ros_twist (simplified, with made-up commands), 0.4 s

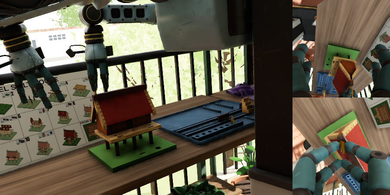R 467 67 243, -1 3 -100, 76 -65 -2, 7, tips 19 -10 131, 19 13 130, -19 6 130, -19 -5 130. L 424 278 258, 2 -21 -98, 100 7 0, 112, tips 19 66 131, 19 -66 131, -19 -66 131, -19 66 131. Base. Camera -298 556 398, 73 -65 -23, -68 -73 -11

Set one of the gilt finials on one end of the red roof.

right_twist: {linear: {x: -0.002, y: 0.000, z: -0.006}, angular: {x: 0.00, y: 0.00, z: 0.00}}
right_gripper: {position: 0.000}
right_thumb: {thumb_x: 0.000, thumb_y: 0.000, thumb_z: 0.000}
right_index: {index_x: 0.000, index_y: 0.000, index_z: 0.000}
right_middle: {middle_x: 0.000, middle_y: 0.000, middle_z: 0.000}
right_ring: {ring_x: 0.000, ring_y: 0.000, ring_z: 0.000}
left_twist: {linear: {x: 0.000, y: 0.000, z: 0.000}, angular: {x: 0.00, y: 0.00, z: 0.00}}
left_gripper: {position: 0.111}
left_thumb: {thumb_x: 0.000, thumb_y: 0.000, thumb_z: 0.000}
left_index: {index_x: 0.000, index_y: 0.000, index_z: 0.000}
left_middle: {middle_x: 0.000, middle_y: 0.000, middle_z: 0.000}
left_ring: {ring_x: 0.000, ring_y: 0.000, ring_z: 0.000}
cmd_vel: {linear: {x: 0.000, y: 0.000}, angular: {z: 0.000}}
